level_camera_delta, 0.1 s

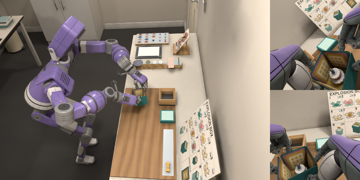R -105 1150 1058, 28 78 56, 90 -1 -43, 19, tips 15 24 124, 15 71 125, 6 43 72, -10 40 65. L -65 1147 1138, 5 100 -4, -90 6 44, 22, tips 15 -21 124, 15 -72 126, 6 -43 73, -10 -41 65. Base. Camera 1269, -7 71 70, 100 10 0

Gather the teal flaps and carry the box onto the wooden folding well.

R509484515500509499499t500500500i500500500m500500500r500500500 L514482512501509499499t500500500i500500500m500500500r500500500
